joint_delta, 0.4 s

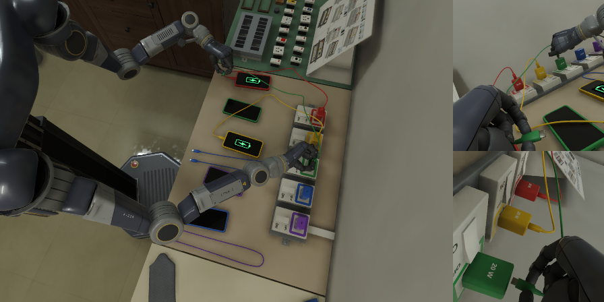R joints 18 47 -53 47 -13 -5 -24, 784 -159 109, 87 -38 -32, 43 90 10, 0, tips 19 36 106, 19 57 108, 7 45 62, -10 43 55, -22 43 50. L joints 57 31 -37 71 85 -78 -60, 533 260 91, 18 -55 -82, -71 50 -50, 1, tips 16 -35 106, 19 -56 108, 7 -45 62, -10 -43 56, -22 -42 51. Torso joints 577. Base. Camera 466 -386 920, 2 36 -93, 99 -15 -4

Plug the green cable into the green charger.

R500500500500500500500499t501510495i501490495m500500500r500500500l500500500 L500500500500500500500499t502489494i502511494m500501501r500500500l500500500 B500500500
